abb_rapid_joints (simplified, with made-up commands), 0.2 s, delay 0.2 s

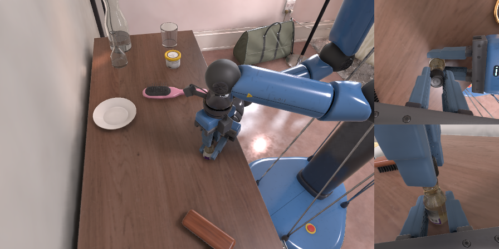R joints 17 -16 93 74 -40 94, 502 -203 828, 86 37 -34, 40 -92 0, 30. L joints -45 43 53 0 -95 141, 500 -204 898, 0 0 -100, -99 -10 0, 23. Torso joints 705. Camera 780 81 1440, -36 -52 -78, -84 54 3
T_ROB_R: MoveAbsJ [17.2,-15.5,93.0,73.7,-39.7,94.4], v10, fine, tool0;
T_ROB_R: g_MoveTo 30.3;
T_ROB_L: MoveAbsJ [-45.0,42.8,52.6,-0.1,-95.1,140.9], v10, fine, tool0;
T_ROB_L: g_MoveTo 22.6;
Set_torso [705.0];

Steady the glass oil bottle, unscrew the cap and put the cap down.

T_ROB_R: MoveAbsJ [17.2,-15.4,92.7,73.7,-39.6,94.3], v10, fine, tool0;
T_ROB_R: g_MoveTo 0.0;
T_ROB_L: MoveAbsJ [-41.1,36.7,64.5,0.3,-97.0,148.6], v300, fine, tool0;
T_ROB_L: g_MoveTo 0.0;
